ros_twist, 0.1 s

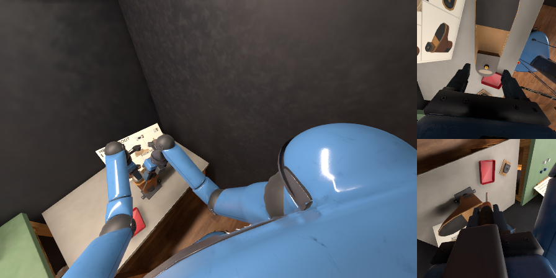R 500 49 359, 6 54 -84, -28 82 50, 30. L 617 128 267, 0 1 -100, -93 -37 0, 70. Base. Camera 97 -40 986, 56 -33 -76, -51 -86 0

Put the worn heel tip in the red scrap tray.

right_twist: {linear: {x: 0.000, y: 0.000, z: 0.000}, angular: {x: 0.00, y: 0.00, z: 0.00}}
right_gripper: {position: 0.000}
left_twist: {linear: {x: -0.002, y: -0.007, z: -0.086}, angular: {x: 0.00, y: 0.00, z: 0.00}}
left_gripper: {position: 0.070}
cmd_vel: {linear: {x: 0.000, y: 0.000}, angular: {z: 0.00}}
